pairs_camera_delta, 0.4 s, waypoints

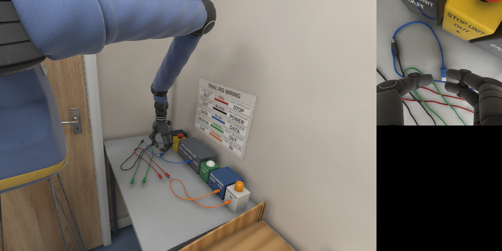R -167 135 1153, -8 93 37, 78 29 -55, 25, tips 0 -24 159, 15 23 160, -15 23 160. Base. Camera 612, 9 -92 -37

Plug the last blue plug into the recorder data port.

position x=+11 y=+3 z=+2 rotation rx=+1.4 ry=-12.4 rz=-4.6 grip=+1 thumb thumb_x=+0 thumb_y=+0 thumb_z=+0 index index_x=+0 index_y=+0 index_z=+1 middle middle_x=+0 middle_y=+0 middle_z=+1 | base forward=+0 left=+0 turn_left=+0.0
